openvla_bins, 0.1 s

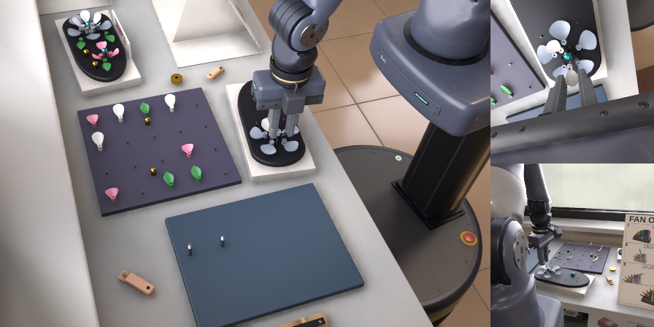R 65 -60 1003, -6 66 75, 97 -12 19, 19. Base. Camera 815, 7 -63 -77

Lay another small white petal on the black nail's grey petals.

128 129 129 128 128 128 1 128 128 128
